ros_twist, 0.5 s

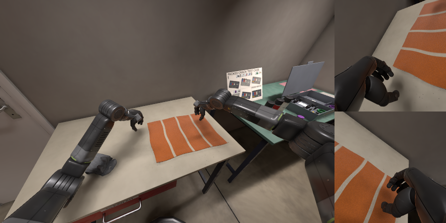R 619 -209 251, 3 1 -100, 98 21 3, 36, tips 15 22 125, 21 72 125, 4 72 125, -13 72 122, -28 74 109. L 541 156 250, 3 -1 -100, -94 34 -3, 35, tips 15 -21 124, 21 -72 125, 4 -72 125, -13 -73 121, -27 -74 109. Base. Camera 95 -4 713, 78 -1 -63, -2 -100 0

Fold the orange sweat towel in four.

right_twist: {linear: {x: 0.000, y: -0.001, z: 0.000}, angular: {x: 0.00, y: 0.00, z: 0.00}}
right_gripper: {position: 0.035}
right_thumb: {thumb_x: 0.000, thumb_y: 0.000, thumb_z: 0.000}
right_index: {index_x: 0.000, index_y: 0.000, index_z: 0.000}
right_middle: {middle_x: 0.000, middle_y: 0.000, middle_z: 0.000}
right_ring: {ring_x: 0.000, ring_y: 0.000, ring_z: 0.000}
right_little: {little_x: 0.000, little_y: 0.000, little_z: 0.000}
left_twist: {linear: {x: 0.000, y: -0.001, z: 0.000}, angular: {x: 0.00, y: 0.00, z: 0.00}}
left_gripper: {position: 0.035}
left_thumb: {thumb_x: 0.000, thumb_y: 0.000, thumb_z: 0.000}
left_index: {index_x: 0.000, index_y: 0.000, index_z: 0.000}
left_middle: {middle_x: 0.000, middle_y: 0.000, middle_z: 0.000}
left_ring: {ring_x: 0.000, ring_y: 0.000, ring_z: 0.000}
left_little: {little_x: 0.000, little_y: 0.000, little_z: 0.000}
cmd_vel: {linear: {x: 0.005, y: -0.221}, angular: {z: 0.118}}
